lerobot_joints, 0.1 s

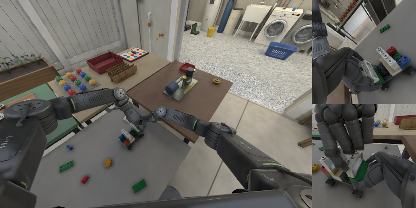R joints 48 16 -75 64 107 -40 -13, 477 86 812, -50 50 -71, 71 70 -1, 40, tips 13 3 105, 13 74 106, 5 38 53, -8 35 47, -18 35 43. L joints 77 31 -102 77 122 -71 -101, 466 94 874, 1 -2 -100, 71 70 -1, 39, tips 12 -4 105, 12 -73 105, 6 -37 53, -8 -36 47, -18 -35 43. Torso joints 766. Base. Head -4 49. Camera 132 -5 1434, 65 -5 -75, -7 -100 0
{"right_j1.pos": 47.6, "right_j2.pos": 15.8, "right_j3.pos": -75.2, "right_j4.pos": 64.0, "right_j5.pos": 106.8, "right_j6.pos": -39.9, "right_j7.pos": -13.1, "right_grip.pos": 50, "right_thumb_x.pos": 12.5, "right_thumb_y.pos": 2.9, "right_thumb_z.pos": 104.9, "right_index_x.pos": 12.8, "right_index_y.pos": 74.1, "right_index_z.pos": 105.8, "right_middle_x.pos": 5.3, "right_middle_y.pos": 37.8, "right_middle_z.pos": 52.8, "right_ring_x.pos": -8.0, "right_ring_y.pos": 35.2, "right_ring_z.pos": 47.3, "right_little_x.pos": -18.2, "right_little_y.pos": 34.6, "right_little_z.pos": 42.6, "left_j1.pos": 76.8, "left_j2.pos": 30.8, "left_j3.pos": -101.9, "left_j4.pos": 77.2, "left_j5.pos": 122.4, "left_j6.pos": -70.6, "left_j7.pos": -100.7, "left_grip.pos": 48, "left_thumb_x.pos": 11.5, "left_thumb_y.pos": -3.6, "left_thumb_z.pos": 104.7, "left_index_x.pos": 11.8, "left_index_y.pos": -73.2, "left_index_z.pos": 105.2, "left_middle_x.pos": 5.6, "left_middle_y.pos": -37.3, "left_middle_z.pos": 53.0, "left_ring_x.pos": -8.2, "left_ring_y.pos": -36.3, "left_ring_z.pos": 46.5, "left_little_x.pos": -18.5, "left_little_y.pos": -35.3, "left_little_z.pos": 42.6, "t1.pos": 766.4, "forward.pos": 0.0, "left.pos": 0.0, "turn_left.pos": 0.0, "pan.pos": -4.3, "tilt.pos": 48.8}

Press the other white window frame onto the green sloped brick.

{"right_j1.pos": 47.6, "right_j2.pos": 15.7, "right_j3.pos": -75.2, "right_j4.pos": 63.9, "right_j5.pos": 106.9, "right_j6.pos": -40.0, "right_j7.pos": -13.2, "right_grip.pos": 32, "right_thumb_x.pos": 13.3, "right_thumb_y.pos": 15.5, "right_thumb_z.pos": 104.9, "right_index_x.pos": 13.6, "right_index_y.pos": 61.0, "right_index_z.pos": 105.7, "right_middle_x.pos": 5.3, "right_middle_y.pos": 37.5, "right_middle_z.pos": 53.1, "right_ring_x.pos": -8.1, "right_ring_y.pos": 34.6, "right_ring_z.pos": 47.7, "right_little_x.pos": -17.7, "right_little_y.pos": 33.9, "right_little_z.pos": 43.2, "left_j1.pos": 76.0, "left_j2.pos": 30.3, "left_j3.pos": -102.0, "left_j4.pos": 76.1, "left_j5.pos": 122.2, "left_j6.pos": -70.5, "left_j7.pos": -101.5, "left_grip.pos": 29, "left_thumb_x.pos": 14.5, "left_thumb_y.pos": -38.5, "left_thumb_z.pos": 98.7, "left_index_x.pos": 15.3, "left_index_y.pos": -39.7, "left_index_z.pos": 98.4, "left_middle_x.pos": 5.6, "left_middle_y.pos": -37.3, "left_middle_z.pos": 53.1, "left_ring_x.pos": -8.3, "left_ring_y.pos": -36.4, "left_ring_z.pos": 46.3, "left_little_x.pos": -18.2, "left_little_y.pos": -35.3, "left_little_z.pos": 42.6, "t1.pos": 766.1, "forward.pos": -0.1, "left.pos": 0.2, "turn_left.pos": 0.0, "pan.pos": -4.3, "tilt.pos": 48.8}
